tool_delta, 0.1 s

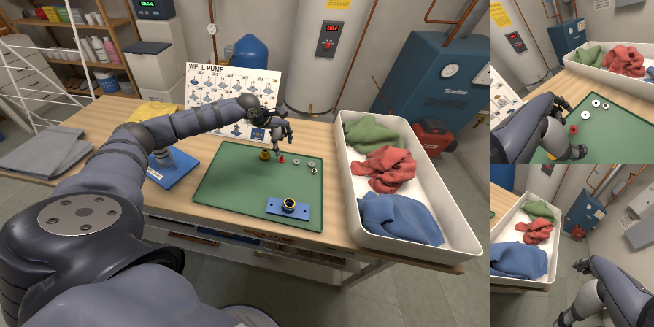R 537 311 107, 0 100 0, 59 0 81, 96, tips 15 -12 123, 21 106 124, 4 106 125, -13 107 122, -28 104 102. L 140 468 520, 28 93 -24, -64 0 -77, 45, tips 15 -5 124, 15 -88 126, 7 -43 74, -10 -40 66, -21 -39 60. Base. Head 36 47. Camera 585, 0 73 68, 100 0 0

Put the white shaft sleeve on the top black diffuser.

R500500500500500500500 L524471536495500512499t500500500i500500500m500500500r500499500l500500500 B500500500 E500500
